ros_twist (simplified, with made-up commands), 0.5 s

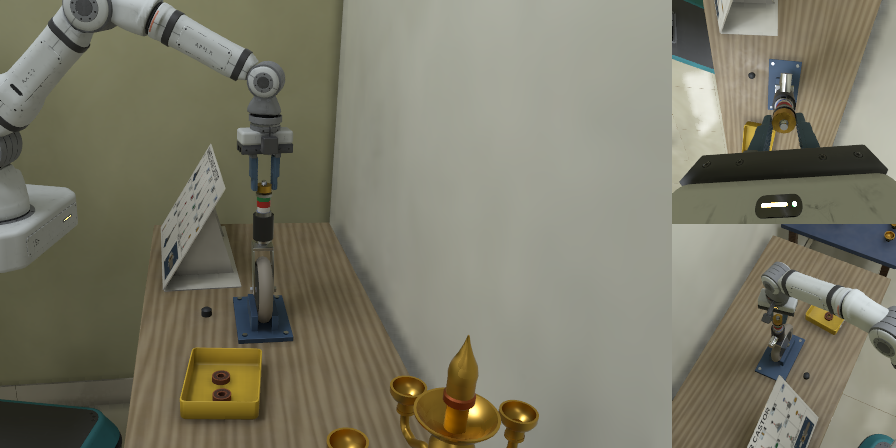R 674 -6 324, 0 -1 -100, 90 43 0, 33. Camera 893 -1371 767, -4 93 -36, 100 7 6

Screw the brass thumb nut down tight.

twist: {linear: {x: 0.000, y: 0.000, z: -0.001}, angular: {x: 0.00, y: 0.01, z: -2.06}}
gripper: {position: 0.000}
